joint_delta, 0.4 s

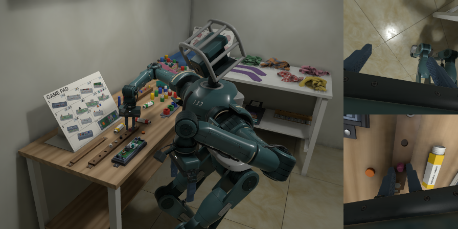R joints 82 83 -88 133 -94 86 -17, 315 -319 33, 0 1 -100, 92 -40 0, 23. L joints 149 80 -122 105 -74 113 -155, 352 432 237, 0 0 -100, 0 -100 0, 110. Torso joints 255. Base. Camera 680 1098 838, -35 -82 -44, -93 37 5

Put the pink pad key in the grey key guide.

R500500500500500500500484 B500500500
